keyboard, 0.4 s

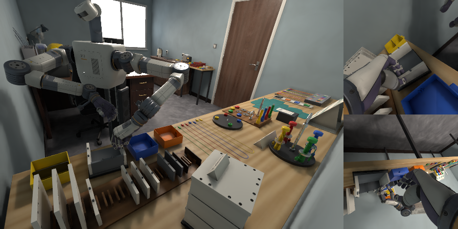R -315 405 726, 46 -1 -89, 63 71 32, 27, tips 15 26 125, 21 67 125, 4 68 125, -12 69 122, -28 71 109. L -190 455 567, -10 100 2, 90 8 43, 13, tips 15 -34 124, 20 -62 126, 5 -62 125, -10 -40 66, -21 -39 59. Base. Camera 1314, 4 44 90, 100 -8 0

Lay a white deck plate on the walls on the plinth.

R> x1 L> a15 r49 s39 k3 q1 l2 z3 thumb 0 1 0 index 3 0 -1 middle 1 0 0
